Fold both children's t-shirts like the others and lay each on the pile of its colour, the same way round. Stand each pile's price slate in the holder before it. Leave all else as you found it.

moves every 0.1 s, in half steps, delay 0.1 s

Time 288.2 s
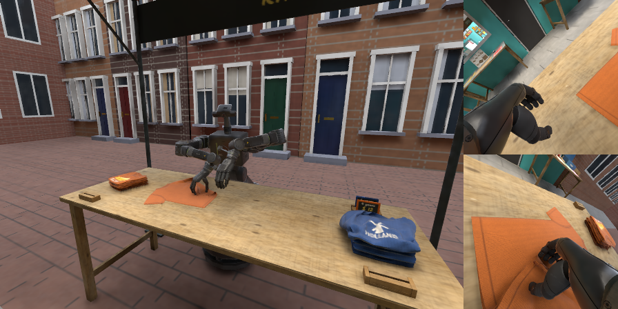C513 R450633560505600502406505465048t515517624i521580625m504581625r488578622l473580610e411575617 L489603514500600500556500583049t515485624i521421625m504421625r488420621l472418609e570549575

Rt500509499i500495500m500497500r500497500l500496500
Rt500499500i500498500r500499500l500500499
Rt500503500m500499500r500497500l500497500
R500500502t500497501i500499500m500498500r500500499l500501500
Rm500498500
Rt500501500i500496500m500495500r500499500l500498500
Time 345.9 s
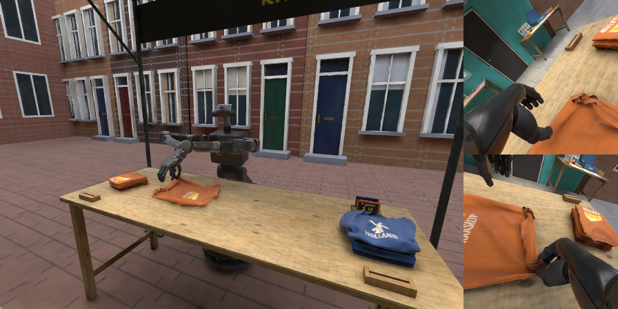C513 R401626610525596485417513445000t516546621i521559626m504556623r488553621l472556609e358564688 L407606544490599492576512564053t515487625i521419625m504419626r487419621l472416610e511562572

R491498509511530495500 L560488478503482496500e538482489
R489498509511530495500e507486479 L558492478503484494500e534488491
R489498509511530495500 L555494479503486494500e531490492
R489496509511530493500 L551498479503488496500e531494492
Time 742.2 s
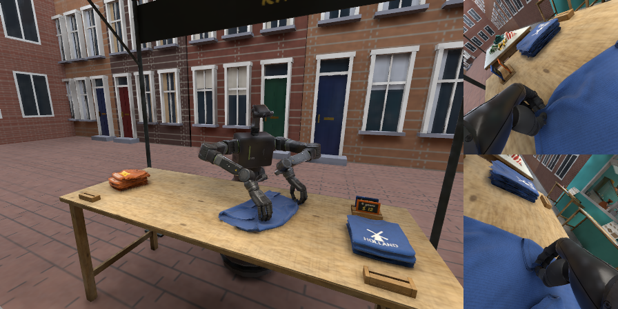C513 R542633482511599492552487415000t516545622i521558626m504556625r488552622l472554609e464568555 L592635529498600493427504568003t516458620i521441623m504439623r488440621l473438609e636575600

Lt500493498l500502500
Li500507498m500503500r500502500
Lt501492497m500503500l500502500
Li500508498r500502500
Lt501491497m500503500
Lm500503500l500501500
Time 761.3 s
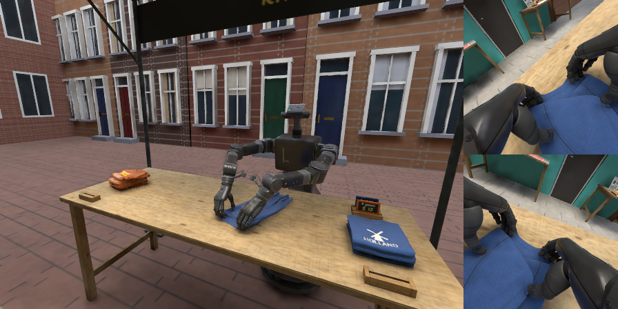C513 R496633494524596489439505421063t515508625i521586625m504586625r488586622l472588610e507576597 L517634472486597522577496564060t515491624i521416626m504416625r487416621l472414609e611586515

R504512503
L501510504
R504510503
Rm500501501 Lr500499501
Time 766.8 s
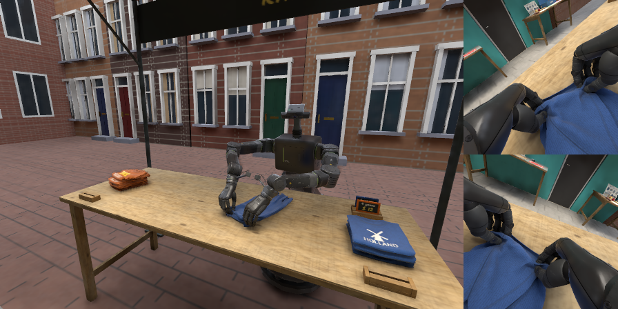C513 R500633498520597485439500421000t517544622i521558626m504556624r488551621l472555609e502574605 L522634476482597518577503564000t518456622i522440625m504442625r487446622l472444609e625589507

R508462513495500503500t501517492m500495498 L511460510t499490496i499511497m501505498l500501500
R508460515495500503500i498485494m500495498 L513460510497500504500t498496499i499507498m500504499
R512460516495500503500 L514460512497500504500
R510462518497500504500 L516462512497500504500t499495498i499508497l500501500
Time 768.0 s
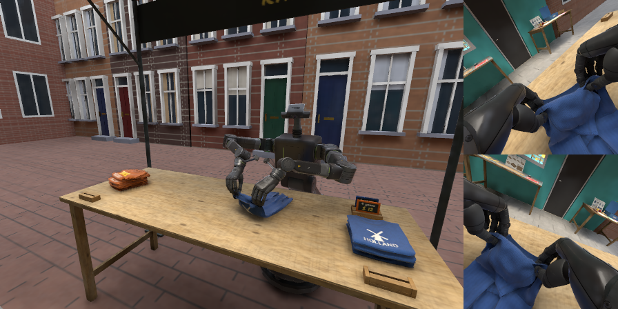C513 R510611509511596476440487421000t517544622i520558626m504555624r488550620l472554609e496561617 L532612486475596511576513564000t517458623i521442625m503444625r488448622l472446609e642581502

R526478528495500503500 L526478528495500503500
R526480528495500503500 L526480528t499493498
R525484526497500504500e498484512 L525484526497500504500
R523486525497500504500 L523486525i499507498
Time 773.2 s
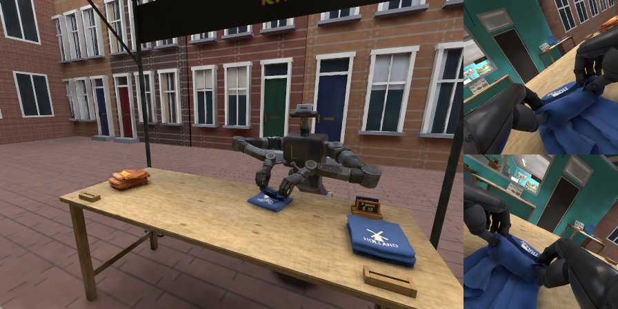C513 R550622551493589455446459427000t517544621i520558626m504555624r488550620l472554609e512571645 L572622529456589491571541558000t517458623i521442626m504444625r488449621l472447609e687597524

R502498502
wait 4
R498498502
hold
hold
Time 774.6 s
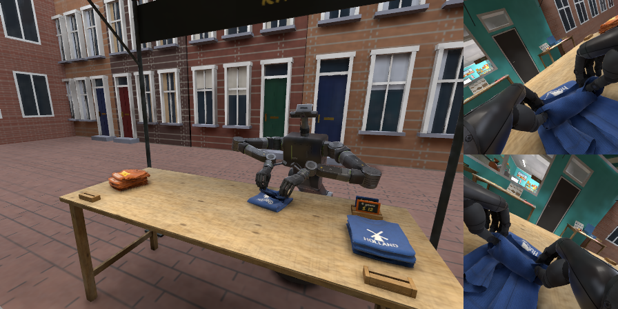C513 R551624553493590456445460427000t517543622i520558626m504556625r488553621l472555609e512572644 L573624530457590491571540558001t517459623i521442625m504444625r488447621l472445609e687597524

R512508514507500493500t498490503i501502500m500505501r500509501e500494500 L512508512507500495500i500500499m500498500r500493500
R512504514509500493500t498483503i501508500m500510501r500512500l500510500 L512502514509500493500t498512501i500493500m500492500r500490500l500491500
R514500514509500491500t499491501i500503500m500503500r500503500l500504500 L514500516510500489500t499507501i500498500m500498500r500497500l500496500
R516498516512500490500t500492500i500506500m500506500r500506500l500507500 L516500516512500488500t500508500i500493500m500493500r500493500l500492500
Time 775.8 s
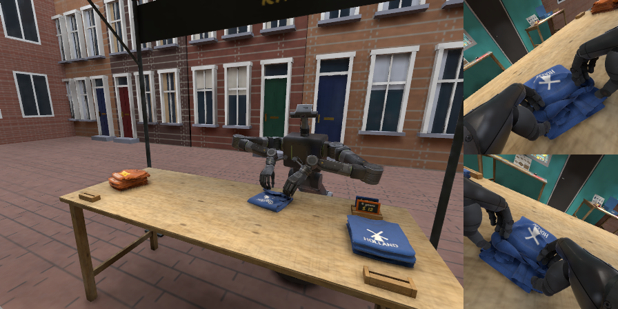C513 R563625565516597480439494421038t515521624i521573626m504574625r488574622l472575609e512567646 L585625542479597515577507564036t515479625i521427625m504428625r488427621l473425609e687590523

R524494528507500493500t500498500i500502500m500501500r500502500l500502500 L525494526507500491500t500502500i500499500m500498500r500499500l500499500
R523490525507500493500t500493500i500506500m500506500r500507500l500507500 L523490525507500493500t501507500i500493500m500493500r500493500l500494500
R521484523507498493500t500489500i500510500m500510500r500510500l500510500 L521484523507500493500t501510500i500490500m500490500r500490500l500490500e504482499
R518474519507498493500t500487500i500513500m500513500r500513500l500512499 L517474521507500493500t500514500i500486500m500486500r500486500l501490500
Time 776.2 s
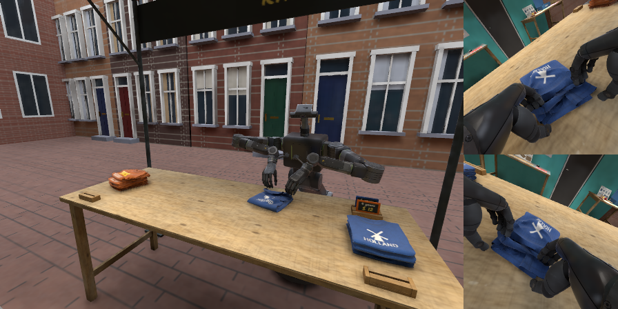C513 R567624569520597484439500421051t515514624i521580626m504580626r488581622l472584610e512565646 L589623546483597519577501564050t515485625i521421625m504420626r488420621l472417610e689588523

R516466516507500493500 L514464516507500493500m500490500
R512456512507500495500l500503499 L510456514505500495500l500496499
R509448509505500497500e505466505 L507450509505500495500
R503448505505500497500e505466507 L505448507
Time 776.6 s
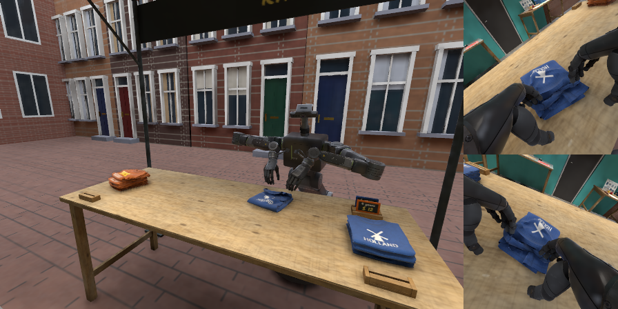C513 R570614572524596488439506421069t515505624i521589626m504589626r488590622l472591609e512560647 L591614549488596523577494564070t515496625i521411625m504411626r488410621l473409609e688583522

R500454502e503472508 L502452502503500496500
R498462500e503478506 L498462500
R498470500 L496472499
L498482500
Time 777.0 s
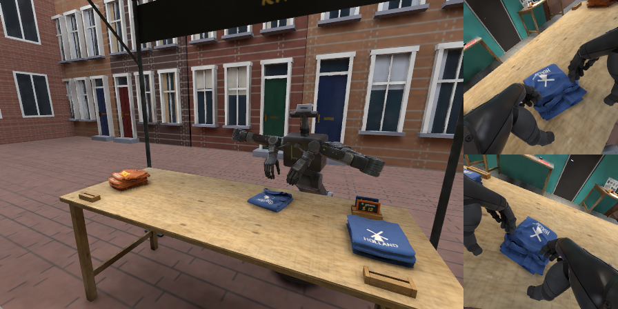C513 R569608571525596490439507421070t515505624i521589626m504589625r488590622l472591609e513555649 L591608549489596524576493564070t515496625i521411625m504411626r488410621l472409609e686579521

R500492500
hold
hold
hold
R493500495t500503500r500498500l500499500 L493500495t501498500i500502500m500501500r500502500l500501500
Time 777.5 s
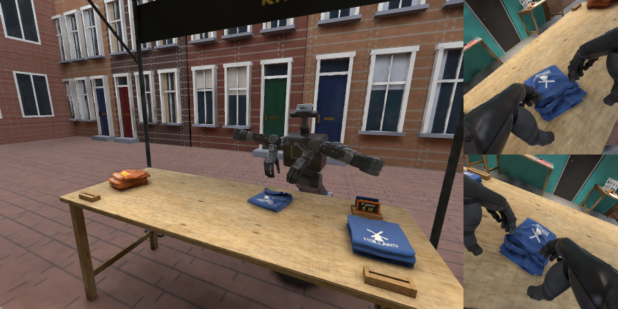C513 R569607571525596490439507421069t515505624i521589626m504589625r488590622l472591609e513554649 L591607549489596524576493564070t515496625i521411625m504411626r488410621l472409609e686578521

R484500486t501508500i500497500m500498500r500495500l500496501 L484500486500500502500t501491500i500505500m500502499r500504500l500504501
R475502478498500500500t500504500i500496500m500496500 L478502481t500496500m500505500r500504500
R473504476498500502500t500504500i500496500m500495500r500495500l500499499 L475504478498500502500t500495500m500502500r500506500l500505500
R471506476497500504500t500502500i500496500m500495500r500496500l499501499 L473506476497502504500t500488499i500508500m500505500l500504500
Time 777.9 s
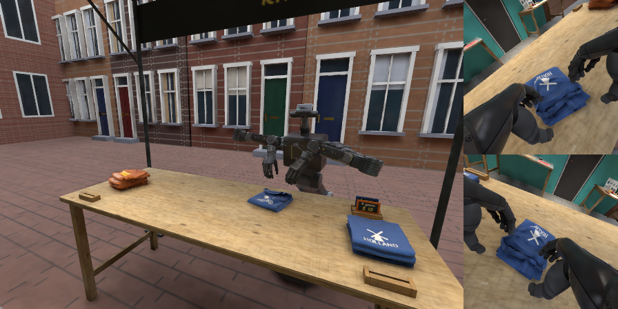C513 R565608567524596489439506421061t515510624i521586626m504586626r488585622l473584611e512556649 L587608545488596524577494564060t515490625i521415625m504414625r488415621l473414610e683579521

R471510474t500504500i500495500m500495500r500495500l499500498 L473508474497500504500t500496500i500505500m500504500r500504500l500503500
R470512472496500501500t500504500m500495500r500495500l499498498 L472512472497500504500t500497500i500505500m500505500r500505500l500504500
R470514472496500501500t500504500i500495500m500495500r500495500l500496498 L471516474497500504500t500498500i500505500m500505500r500505500l500504500
R469518474495500503500t500504500i500495500m500495500r500495500l500498499e498510498 L471518474495500503500m500505500r500505500l500504500
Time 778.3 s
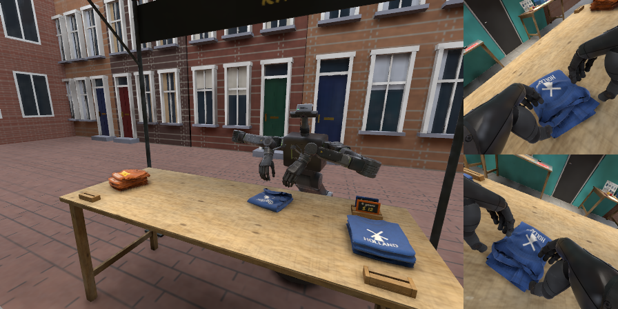C513 R559610561523596487439504421051t515514624i521581626m504580626r488579622l473580609e512559648 L581610539486596523577496564048t515484624i521422625m504420625r488421621l473419609e681582521

R469518474t500504500i500495500m500495500r500495500l500495500 L471518476495500503500i500505500m500505500r500505500l500504500
R472518472495500503500t500504500i500495500m500494500r500495500l500494500 L473520476t500497500i500505500m500505500r500505500l500504500e486506500
R471522474t500506500i500495500m500494500r500495500 L475522476497500504500t500497500i500505500m500505500r500505500l500504500
R471528474495500503500t500504500i500494500m500494500r500495500l500495500 L475524474t500497500i500505500m500505500r500505500l500504500
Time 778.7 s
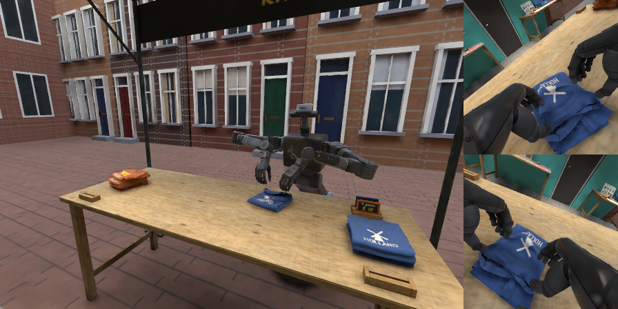C513 R552615555521597485440501420039t515519624i521574626m504573626r488573622l473574609e512562647 L575615533484597521577499563038t515480624i521429625m504426625r488427621l472424609e678583521

R473530474t500506500i500494500m500494500r500495500l500495500 L475530478495500503500t500496500i500505500m500505500r500505500l500504500
R479532479495500503500t500504500i500494500m500495500r500495500l500495500 L480532483495500503500t500496500i500505500m500505500r500505500l500504500
R486532486t500504500i500495500 L486532488t500496500i500503500m500505500r500504500l500505500
R493532495t500504500l500498500 L495532493t500496500m500504500l500505500
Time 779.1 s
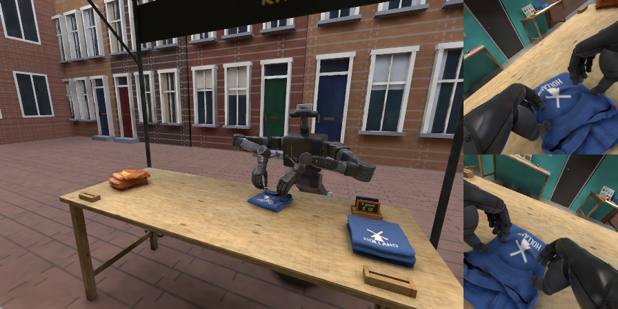C513 R547622550519597483440498420027t515525624i521567626m504566626r488567622l473569609e512567646 L570622529483597519577502563028t515476624i521434625m504432625r488433621l472429609e676587522

R498530498t500502499i500498499m500498499 L498530500t500498500m500501500
R500528500t500510498i500494499m500497499e501512494 L500528500500498502500t500493498i500505499m500502499r500506500l500507500
R502524502t500501500i500499500m500499500r500499500l500499500 L500522502t500499500i500501500m500501500r499500500l500500499
Rt500506499i500497500m500499500r500494500l500494500 L502514502t500496499i500502499r500503500l500503500
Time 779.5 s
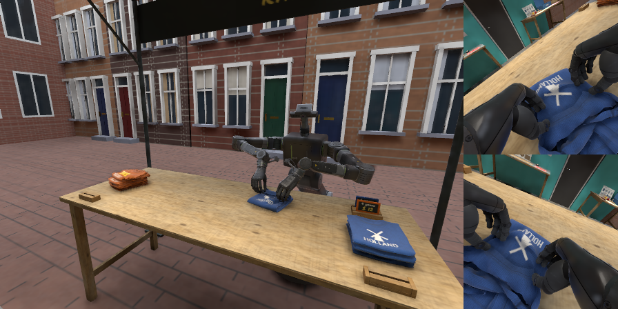C513 R547629550519597483440498420018t515531623i521563625m504564625r488566622l473567609e512569645 L570628529482597518577502564020t515471624i521437625m504435625r487436622l472434609e676591522

R502502502t501511497i499494498m500496499r500493500l500493500 L502504502t501491498i500504499m500503500r500503500l500503500
Rt501509498i500494499m500496499r500494500l500494500 Lt501486496i500507498m500504499
Rt500503500i500498500m500498500r500496500 Lt501490498i500505499r500503500
Rt499497501r500497500l500497500 Lt500498500i500501500r500502500l500502500
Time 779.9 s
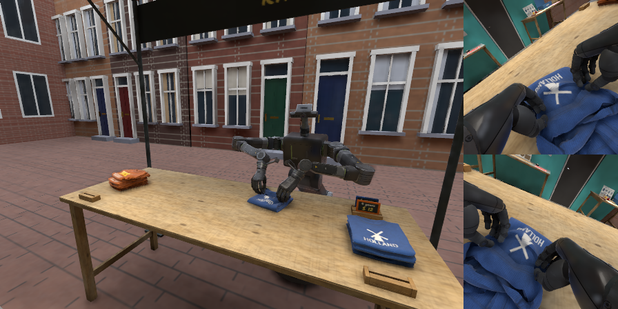C513 R547629550519597483440498420005t516539622i521557624m504561624r488559622l472561609e512570645 L570629529482597518577502564004t516460621i521443623m504438624r487440622l472438609e676591522

Rt499496502m500500501 Lt499504502i500499501r500503500l500502500
R502500502t499496501m500499500r500498500l500497500 Lt499506502i500498501l500503500
R502506502t500497501 L500504502t499505502m500500501r500502500
R502510500r500498500 L500510502t500504501
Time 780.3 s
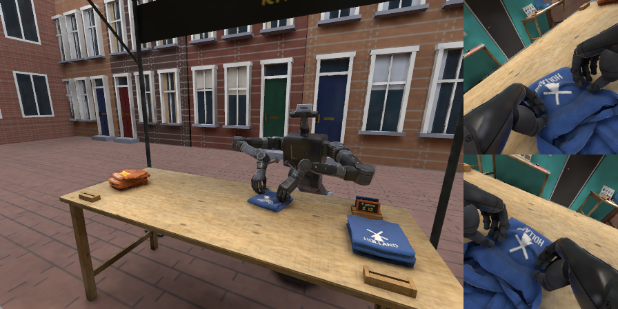C513 R547629550519597483440498420010t515534623i521558625m504560625r488556622l472558609e512570645 L570629529482597518577502564009t515464623i521441624m504439624r488443622l472441609e676591522

R502512500l500499500 L499514504t500503501i500499501r500501500
R502512500t500498501 L499512504m500501500r500501500l500501500
R502512500 L501512504
R502508502i500501501 L502510502r500501500
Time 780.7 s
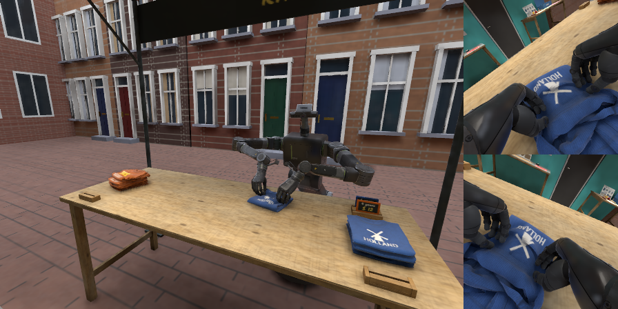C513 R547632549519597483440498420011t515533624i521558625m504560625r488555622l472557609e512572644 L570632529482597518577502564011t515466624i521440625m504439625r488444622l472442609e676593523

Li500501500l500501500
hold
Rt500499500i500499500m500499501r500499500l500499500
R500502500
hold
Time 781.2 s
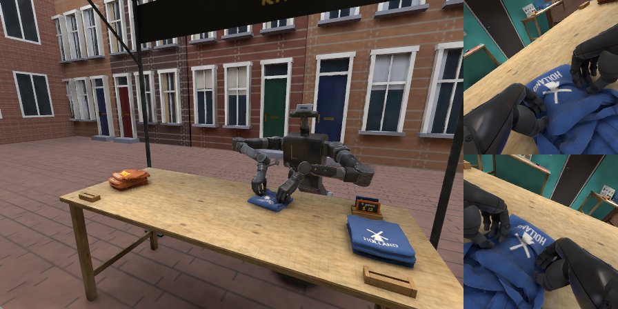C513 R547632549519597483440498420010t515534624i521559625m504559625r488554622l472556609e512572644 L570632529481597518577503564011t516466624i521441625m504439625r488445622l472443609e676593523

R502504502
Lr500501500
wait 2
R503502505 L503504505
R505502509i500501500m500501500r499503500l500503500 L507504507t500503501i500498500m500499501r500497500l500497500
R507502509t500494501i500507500m500507500r500509500l499510501 L509504507t499507501i500493500m500494501r500490500l499490500
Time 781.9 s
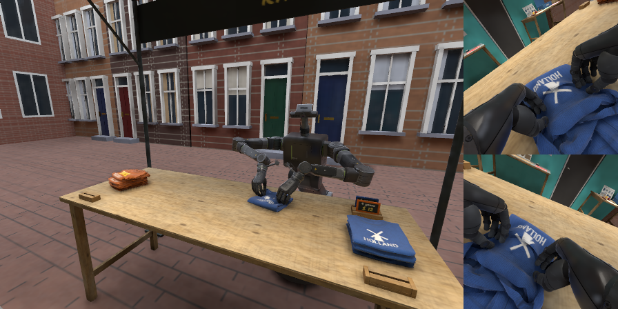C513 R548632550519597483440498420010t515534624i521558625m504559625r488554622l472556609e512572644 L570632529481597518577503564011t516466623i521441625m504439625r488445622l472443609e676593523

R507504511t499497501i500504500m500504500r500509500l500507500 L509504507t499505501i500496500m500497500l500492500
R509502511t499490501i500508500m500509500r500511500l500511500 L509504507t499511501i500492500m500492500r500490500l500491500
R509502511t499493501i500502500m500504500r500508500l501505500 L511504508t499508501i500498500m500496500r500496500l501496500
R509502509t499486501i500507500m500509500r500511500l501509500 L511504510t499514501i500493500m500491500r500491500l501492500
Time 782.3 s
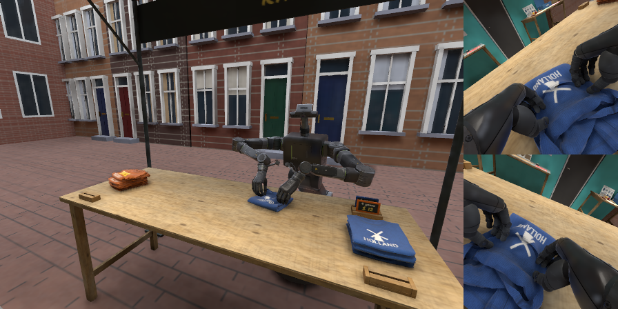C513 R549633551519597483440498420020t515531624i521566625m504567625r488566621l472568609e511573645 L572632530481597518577503564023t515470624i521433625m504433625r488434621l472432609e678593523

R507504509t499490501i500502500m500505501r500503500l500502500 L509504509t499510501i500498500m500495501r500495500l501497500
R507504509t499483500i500507500m500510500r500505500l500507500 L509504507t500516500i500493500m499490500r500492500l500493500
R507502511t499487500i500503500m500506500r500501500l500502500 L509504507t500512500i500498500m499494501r500497500l500497500
R509504511t499482500i500507500m500511500r500506500l500507500 L509504509t500516499i500493500m499489500r500492500l500492500
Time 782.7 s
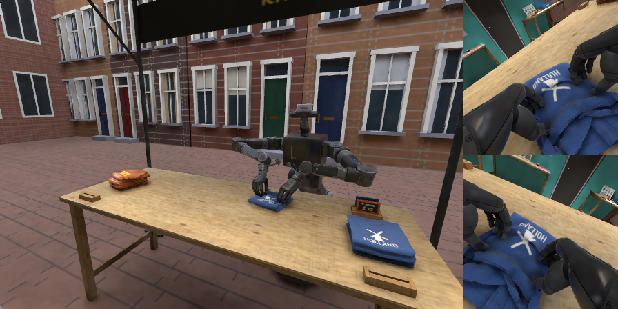C513 R550633553519597483440498420034t515522624i521570625m504573624r488572621l472573610e511573646 L573632531481597518577503564037t515479624i521428625m504426625r488427621l472426609e679593523

R507504509i500504500r500504500l500504500 L509504507t499511500i500496500m500492501r500495500l500496500
R507502509t500484499i500509500m499513500r500510500l500509500 L509504507t499515499i500492500m500488500r500492500l500492500
R509502511t500488500i500506500m499509501r500507500l500504500 L509504507t499512500i500494500m500490500r500494500
R507502511t499486499i500509500m499513501r500512500l500508500 L509504507t499517499i500490500m500485500r500488500l500490500
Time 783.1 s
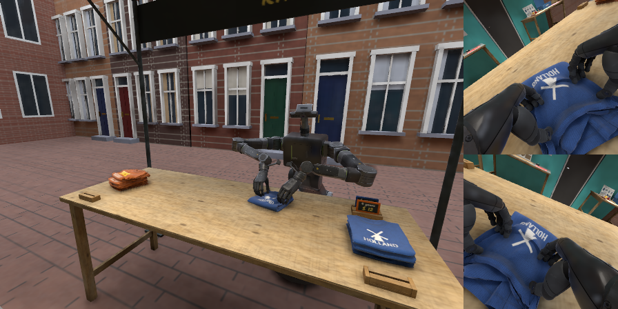C513 R551633554519597483440498420056t516509624i521578625m504583624r488579621l472581610e511573646 L574632533481597518577503564057t516491624i521422625m504417625r488420621l472418610e680594523

R507502509t499487499i500509500m500511500r500511500l500507499 L509504507i500492500r500489500l500494500
R507504509t499484498i500512500m500516499r500516499l501507499 L509504507t499517498i500486499m500485499r500485499l501494499
R507504509t499489499 L509504507t498512498r500489499l500496499
R505502509t499488498i500512499m500515499r500515498l500507498 L509504505t498515497i500487499m500485498r500485499l500492497
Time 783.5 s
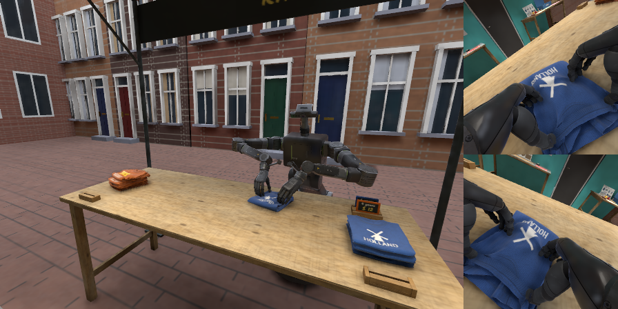C513 R553633556519597483440498420083t515494623i521590625m504596624r488594621l473590609e511573647 L576633534481597518577503564082t516504623i521409625m504405624r488406621l473409609e681594523

R503502508t499493499i500510499l499507497 L509504505t498509498i500496500m500489499r500490499l500494498
R505500509t500494499i500514498m500512499r500508500l499510496 L509502505t498510498i500494501m500486499r500487499l500492496
R507500509t500503502i500509499m500506500r500498501l500506497 L507500507t499499502i500499501m500493501r500494499l500496498
R507500509t501502501i500510497m500508500r500500502l500507496 L507500507t500497502i500495499m500491500r500492499l499493497
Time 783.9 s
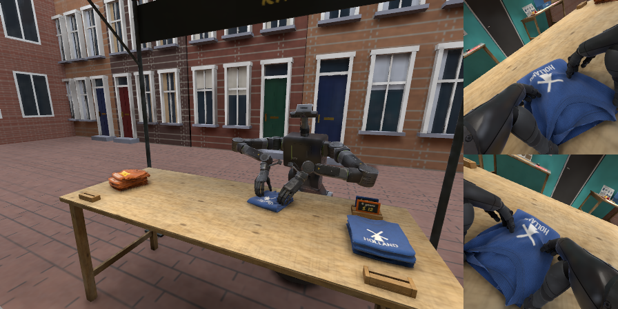C513 R554633558519597483440498420096t515485622i521607624m504611623r488607620l472600605e511574647 L577633535481597518577503564096t514518621i521397625m504389623r488390620l472400605e682594523

R505500509t500503502i500501500m500504501l500504498 L507500507t501494503i500497499m499495501r500498500
Ri500497501m499502501 L505500505i500494498m499498500r500504502
Ri500497501m499498501 Li500495498m499501501r500507502l500499499
Rm499496501r500499500 Li499497499m499504501
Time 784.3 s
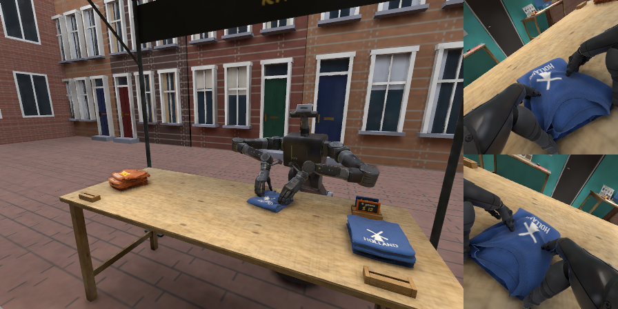C513 R554633558519597483440498420096t515488623i521607624m504614624r488607622l472604603e511574648 L578633536481597518577503564096t515512623i521395625m504386624r488390621l472398603e683594523

Rm499495501 Lm500505501r500503501
Rm499494501 Lm500506501
Rm499493501 Li500498499m500507501r500502501
Rm500492501 Li500501500m499507501
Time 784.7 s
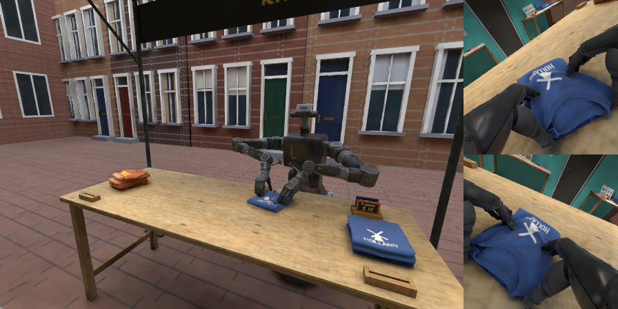C513 R554633558519597483440497420096t515488623i521605624m504611624r488606622l472604603e511574648 L578633536481597518577503564096t515512623i520393624m504390624r488394622l472400604e683594523

Rm500492501 Lm499507501
Li501500500m499507501
Rm500494501
Li501497499r500500499
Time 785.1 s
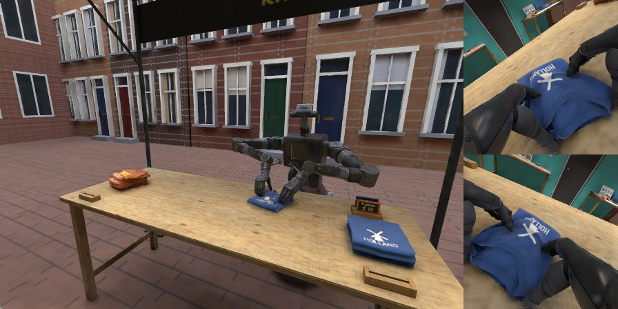C513 R554633558519597482440497420096t515488623i521605624m504606625r488606622l472604603e511574648 L578633536481597518577503564096t515511623i521397625m504394625r488395622l472400604e683594523

Lm500505502
Rm499495501 Li500496499
Rm499495502 Li500497499
Li500499500r500499500
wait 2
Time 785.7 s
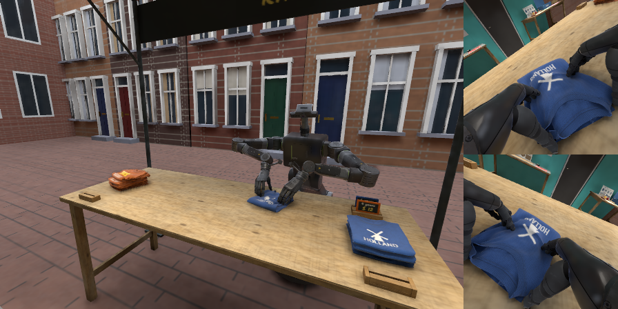C513 R554633558519597482440497420096t515488623i521605624m504605626r488606622l472604603e511574648 L578633536481597518577503564096t515511623i521396625m504395626r488394621l472400604e683594523

R502504502 L502504502m500505500
Rm500496500
Rm500497500
R504504503 L501504504
hold
Rm499497501 Lm499503500
Lm499503501
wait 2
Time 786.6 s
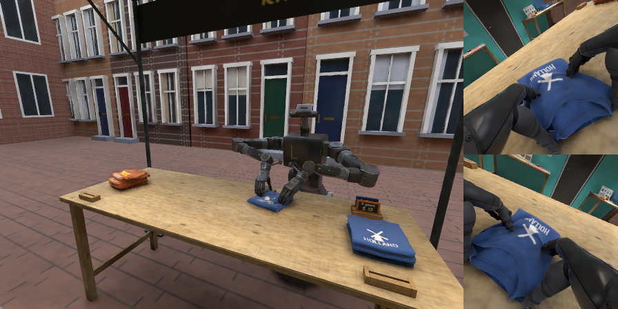C513 R554633558519597482440497420096t515488623i521605624m504605625r488606622l472604603e511574648 L578633536481597518577504564096t515511623i521397625m504395625r488394621l472399604e683594523

Li500498499
hold
B499500501
B498499502
Li500496499 B497498503
Li500495499 B497498504
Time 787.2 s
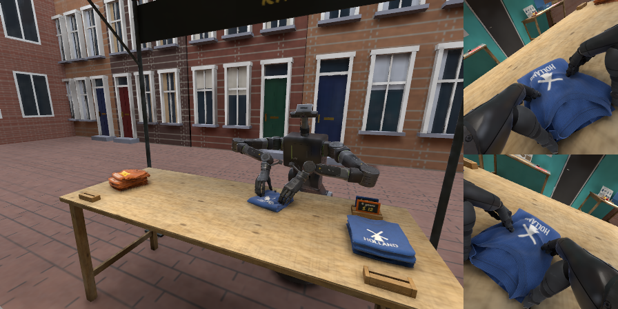C513 R555633558519597482440497420096t515488623i521605624m503606625r488606622l472604603e511574648 L579633536481597517576504564096t515511623i521398625m504394625r488394621l472399604e684594524

Li500495498 B496498505
Rm501496500 Li500498500 B495497505
Li500501500 B495496506
B494496507
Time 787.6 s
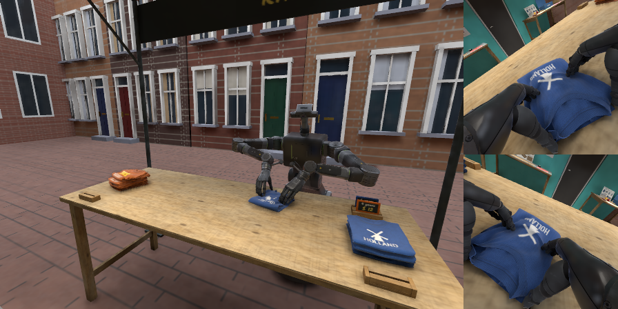C513 R556633560519597483441497419096t515488623i521605624m504605625r488606622l472604603e511574648 L581633538480597517575504566096t515511623i521396625m504394625r488394621l472399604e686594527

Rm500497501 B493496508
B493496509
Li500496499 B493495509
Li500495498 B492495510
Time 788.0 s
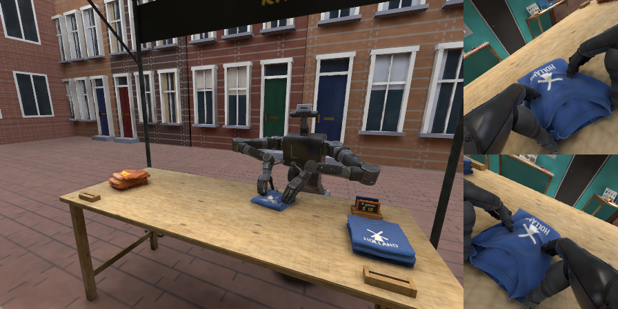C513 R559633561519597483443497418096t515488623i521605624m504606625r488606622l472604603e511574648 L584633539480597517574504567096t515511623i521398626m504394625r488394621l472399604e689594532

Li500495498 B491494510
Li500496498 B491494510
Li500495498 B491494511
Lm499505501 B491495511
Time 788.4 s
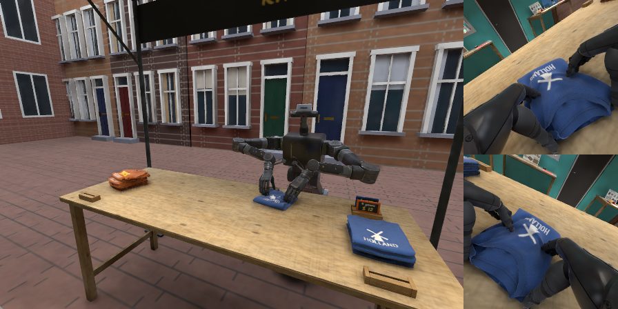C513 R562633563520597484446497416096t515488623i521605624m504606625r488606622l472604603e512574649 L587633542480597516572504570096t515511623i521397625m504394625r488394621l472398604e693594538

Rm499496501 Li500496499 B490494511
B490494511
B490494511
Rm500495501 Li500501500 B491494511
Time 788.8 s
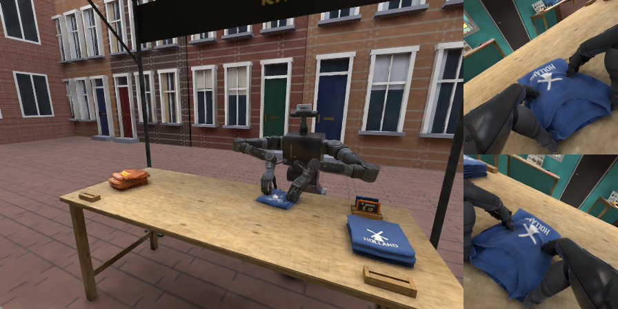C513 R566633565520597484449497414096t515488623i521605624m504606625r488606622l472604603e512574649 L592633546479597515569504572096t515511623i521394624m504394625r488394621l472398604e698594544

B491494511
B491494511
B491495510
B492495510
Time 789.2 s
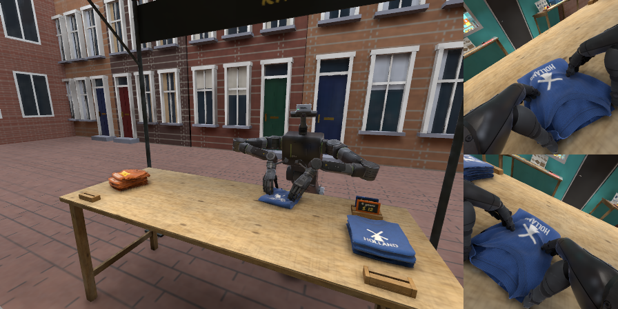C513 R568633567521597485451497413096t515488623i521605624m504606625r488606622l472604603e513574649 L595633548479597515567504574096t515511623i521395624m504395625r488394621l472398604e701594550

B493495509
B493495508
B493496508
Lm498505500 B494496507
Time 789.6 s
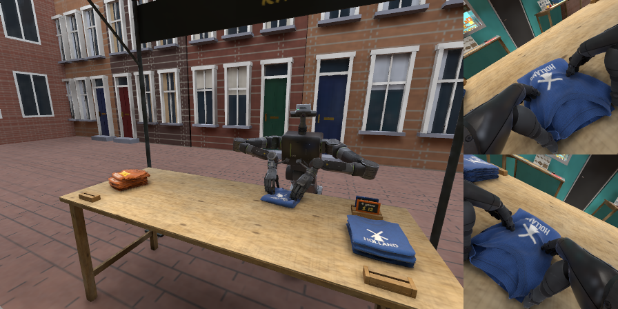C513 R571633569521597485454497411096t515488623i521605624m504605625r488606622l472604603e513574650 L598633551478597514565504576096t515511623i521395624m504395625r488394621l472398603e704594556

B495497506
B495497506
Lm499504501 B496497505
B496498504
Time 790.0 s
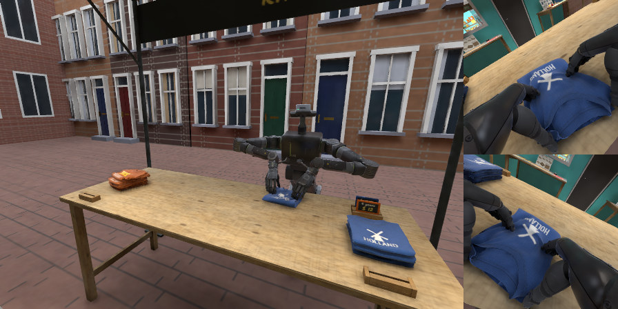C513 R572633570521597486455497411096t515488623i521605624m504605625r488606622l472604603e513574650 L600633552478597514564504577096t515511623i521395624m503395625r488394621l472398603e706594559

Rm500496501 B497499503
Lm500504501
Rm500496502
B500499501
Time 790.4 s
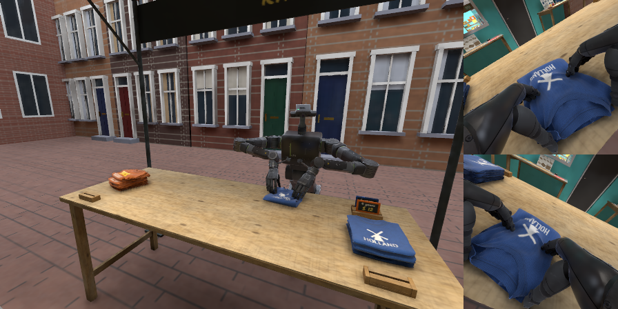C513 R573633571522597486455497411096t515488623i521605624m504605625r488606622l472604603e514574650 L601633553478597514564504577096t515511623i521395624m504395625r488394621l472398603e706594560

B499499501
Lm500503501 B498499502
B497498503
Rm500496500 B496497505
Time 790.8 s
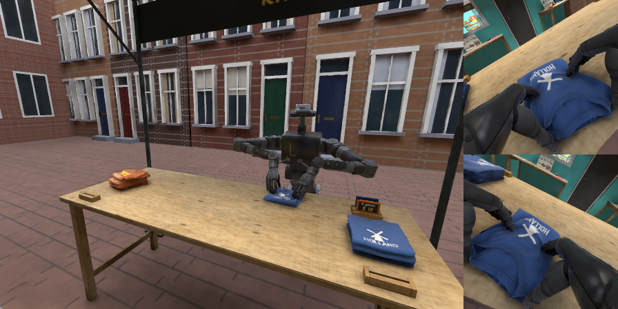C513 R573633571521597486456497410096t515488623i521605624m504606626r488606622l472604603e514574650 L601633553478597514563504578096t515511623i521395624m504394625r488394621l472398603e707594562

B495497506
B494497506
Rm499496500 B494496507
B493495508
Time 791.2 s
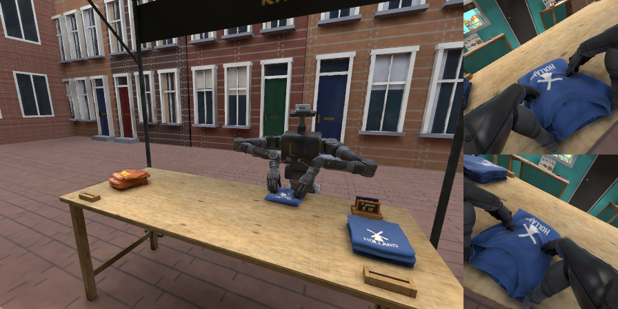C513 R576633573522597486458497409096t515488623i521605624m504605625r488606622l472604603e514574651 L604633556477597513561504579096t515511623i521395624m504394625r488394621l472398603e709594565

B493495509
B492495510
Rm500496501 Lm499505501 B491495510
B491495510
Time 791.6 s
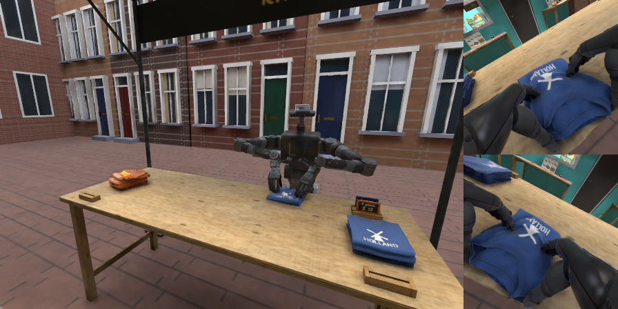C513 R578633574522597487460497408096t515488623i521605624m504605625r488606622l472604603e514574651 L606633558477597513559504580096t515511623i521395624m504394625r488394621l472398603e712594571

B491494511
B491494511
B491494511
Lm498505501 B491494511
